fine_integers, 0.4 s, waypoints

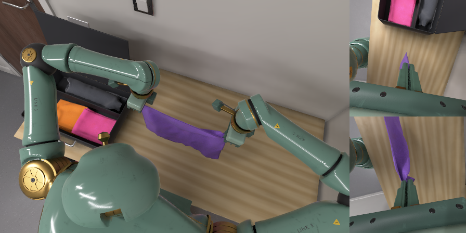R 391 -182 1116, 4 11 -99, 100 0 4, 3. L 390 133 1112, 4 17 -98, 100 -2 4, 2. Base. Camera 76 -100 1838, 39 13 -91, 36 -93 2
39133,-18154,111601,-21854,-21841,-1659,268,39016,13335,111218,-21651,-21312,-2336,207,0,0,0

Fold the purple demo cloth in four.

39283,-18156,110959,-21851,-21829,-1643,0,39176,13334,110578,-21524,-21356,-2223,0,2,-4,-1
